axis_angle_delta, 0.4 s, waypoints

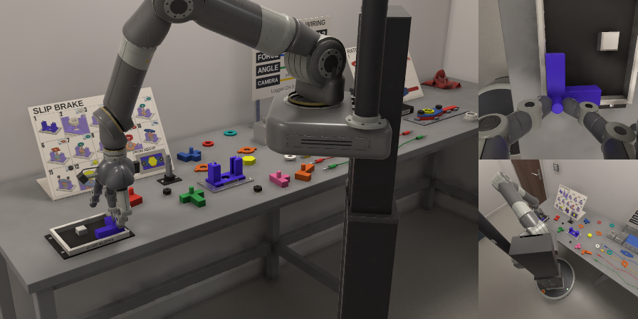R 567 86 861, 6 -1 -100, 65 -75 5, 10, tips 0 -19 176, 30 107 171, 0 14 178, -30 107 171. Base. Camera 34 1389 1582, 14 -92 -38, -99 -15 -1

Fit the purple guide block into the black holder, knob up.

position: -0.1 0.1 -0.9; rotation: 0.33 -0.38 -0.86 0.1; gripper: 0.0; thumb: 0.0 0.6 -0.2; index: 0.0 0.1 0.0; middle: 0.0 -0.9 -0.4; ring: 0.0 0.1 0.0
base: 0.0 0.0 0.0
